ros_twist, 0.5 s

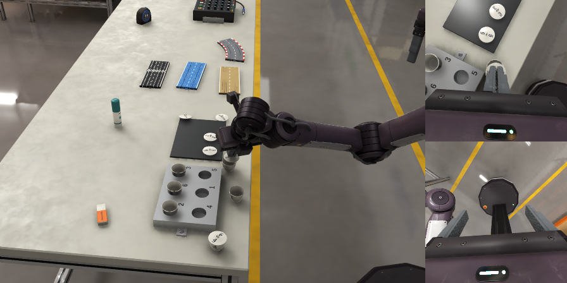R 308 8 307, 0 0 -100, 0 -100 0, 110. L 514 486 75, 46 -19 -87, -38 -93 0, 2. Camera -151 1139 797, 60 -53 -60, -64 -77 3

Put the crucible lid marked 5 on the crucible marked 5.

right_twist: {linear: {x: 0.000, y: 0.000, z: 0.000}, angular: {x: 0.00, y: 0.00, z: 0.00}}
right_gripper: {position: 0.110}
left_twist: {linear: {x: 0.013, y: -0.003, z: -0.012}, angular: {x: 0.00, y: 0.00, z: 0.00}}
left_gripper: {position: 0.000}
